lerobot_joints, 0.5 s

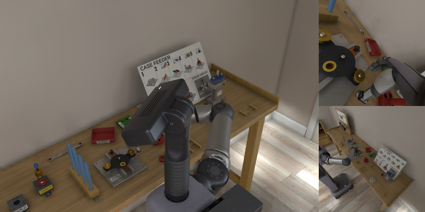R joints 111 59 62 116 -121 -58 70, 518 -158 60, 1 0 -100, 100 -1 1, 60, tips 14 -3 102, 20 69 105, 5 69 106, -8 34 55. Torso joints 722. Base. Camera -403 395 1079, 64 -49 -60, -63 -78 -3
{"j1.pos": 110.5, "j2.pos": 58.6, "j3.pos": 62.4, "j4.pos": 116.5, "j5.pos": -120.8, "j6.pos": -58.4, "j7.pos": 69.5, "grip.pos": 74, "thumb_x.pos": 13.9, "thumb_y.pos": -2.9, "thumb_z.pos": 101.9, "index_x.pos": 19.9, "index_y.pos": 69.1, "index_z.pos": 105.1, "middle_x.pos": 5.1, "middle_y.pos": 69.4, "middle_z.pos": 105.5, "ring_x.pos": -8.2, "ring_y.pos": 33.8, "ring_z.pos": 55.4, "t1.pos": 721.6, "forward.pos": 0.0, "left.pos": 0.0, "turn_left.pos": 0.0}

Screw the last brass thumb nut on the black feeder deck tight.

{"j1.pos": 110.7, "j2.pos": 56.9, "j3.pos": 62.4, "j4.pos": 119.7, "j5.pos": -122.1, "j6.pos": -60.6, "j7.pos": 74.0, "grip.pos": 59, "thumb_x.pos": 12.6, "thumb_y.pos": 9.6, "thumb_z.pos": 104.0, "index_x.pos": 19.8, "index_y.pos": 69.3, "index_z.pos": 105.1, "middle_x.pos": 5.0, "middle_y.pos": 68.8, "middle_z.pos": 105.5, "ring_x.pos": -8.2, "ring_y.pos": 33.8, "ring_z.pos": 55.5, "t1.pos": 721.6, "forward.pos": 0.0, "left.pos": 0.0, "turn_left.pos": 0.0}
